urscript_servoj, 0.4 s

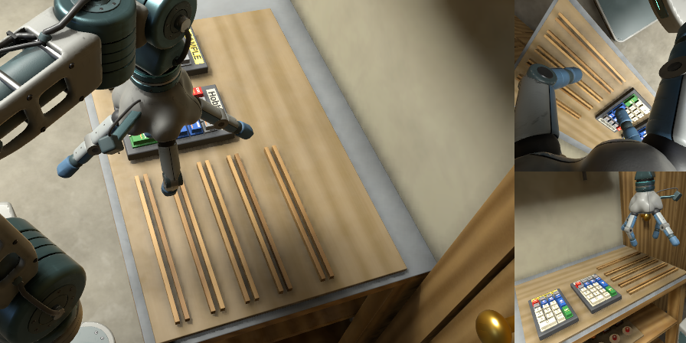R joints 8 -55 -18 115 -1 83 -56, 387 151 201, 0 0 -100, -24 97 0, 80, tips 0 -49 158, 124 0 138, 0 50 157, -124 0 138. Torso joints 529. Camera 406 -336 865, 14 56 -82, 99 -10 10
servoj([0.1440, -0.9579, -0.3207, 2.0122, -0.0158, 1.4528, -0.9787])
rq_move(127)
set_thumb([0.000, -0.049, 0.158])
set_index([0.124, 0.000, 0.138])
set_middle([0.000, 0.050, 0.157])
set_ring([-0.124, 0.000, 0.138])
set_torso([0.529])

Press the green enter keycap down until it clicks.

halt
